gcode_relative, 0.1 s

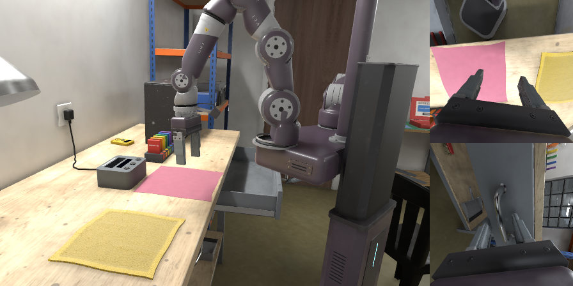R 291 -256 52, 73 58 -37, 30 22 93, 45. L 236 369 283, -8 -3 -100, -38 92 0, 76. Base. Camera -431 884 562, 71 -66 -27, -67 -74 4

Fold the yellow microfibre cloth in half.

T1 G91 G1 X-6.6 Y-5.8 Z9.3 A-1.7 B-0.5 C0.0 S45.4
